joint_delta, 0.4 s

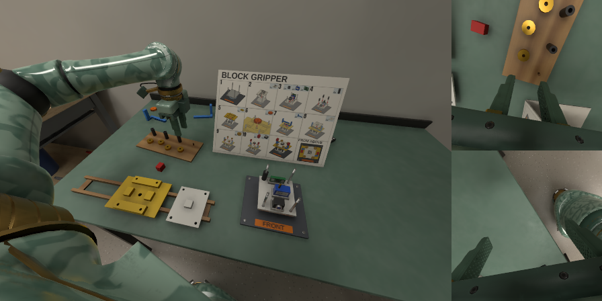R joints 112 78 -76 125 158 -137 15, 387 -350 198, 1 0 -100, -100 5 -1, 110. L joints 115 70 -98 105 132 -112 -4, 484 383 116, 0 0 -100, 97 24 0, 35. Torso joints 230. Base. Head 29 46. Camera 185 39 445, 61 33 -72, 48 -88 0

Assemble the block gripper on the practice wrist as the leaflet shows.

L454559528382469503316500 E500500
